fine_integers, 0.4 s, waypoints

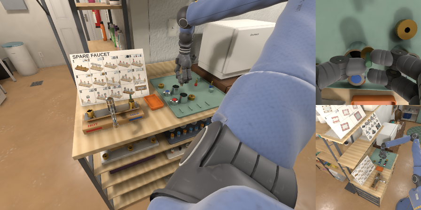R 421 -817 98, 1 1 -100, -83 56 0, 1, tips 0 -13 158, 15 11 160, -15 9 159. Base. Head -56 37. Camera 100 -81 520, 44 -66 -61, -83 -56 0
42105,-81687,9848,-14684,27632,122,115,0,-1337,15843,1517,1148,16009,-1517,908,15927,0,0,0,-9790,6501

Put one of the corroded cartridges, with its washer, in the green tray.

40317,-85632,5786,-14708,27695,-7,0,0,-1227,15721,1517,862,15889,-1517,961,15889,0,3,0,-9784,6502
